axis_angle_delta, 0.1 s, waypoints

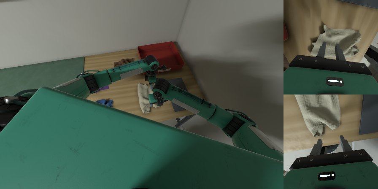R 416 17 105, 0 0 -100, 49 -87 0, 59. L 557 91 82, -11 -10 -99, -88 -45 14, 30. Base. Head 18 62. Camera 117 20 780, 44 15 -88, 31 -95 0

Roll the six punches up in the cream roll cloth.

right position: -2.3 0.9 0.7; rotation: 0.65 0.32 0.69 0.1; gripper: 6.6
left position: -1.7 1.1 -0.2; rotation: 0.30 -0.93 -0.20 2.5; gripper: 3.3
head: -0.1 0.0
